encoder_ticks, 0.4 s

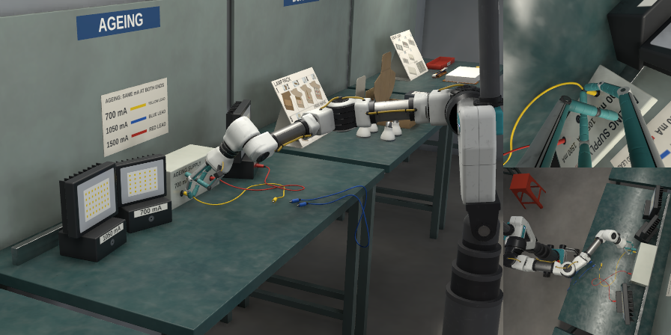R joints 89 11 -94 66 46 -71 80, 885 -40 44, 61 -15 -78, 75 -20 63, 34, tips 0 53 154, 7 -4 197, -8 -5 197. Torso joints 257. Base. Camera 248 2017 811, 20 -93 -30, -98 -21 1
3058,2172,978,2801,2571,1239,2963,34,0,53,154,7,-4,197,-8,-5,197,257,0,0,2048

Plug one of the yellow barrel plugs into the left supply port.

3053,2188,980,2852,2553,1214,2992,46,0,53,155,-18,0,189,17,-1,189,257,0,0,2048
